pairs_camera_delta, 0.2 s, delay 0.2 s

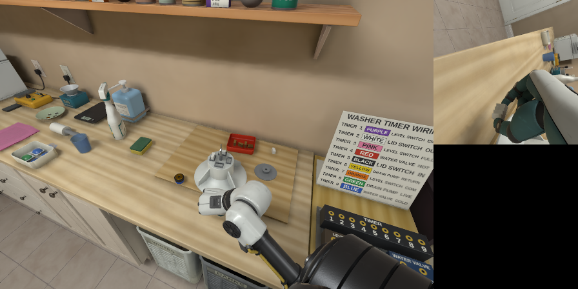R -15 215 643, 1 37 93, -100 -1 2, 10, tips 15 29 124, 15 65 125, 7 43 64, -10 41 57, -22 41 52. Base. Head -35 40. Camera 1537, 0 -76 -64

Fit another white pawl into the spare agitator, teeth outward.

position x=+13 y=-105 z=+28 rotation rx=-0.1 ry=+5.4 rz=+4.6 grip=-10 thumb thumb_x=+1 thumb_y=+12 thumb_z=-3 index index_x=+2 index_y=-11 index_z=-3 middle middle_x=+0 middle_y=+1 middle_z=-1 ring ring_x=+0 ring_y=+2 ring_z=-1 little little_x=+0 little_y=+0 little_z=+0 | base forward=+0 left=+0 turn_left=+0.0
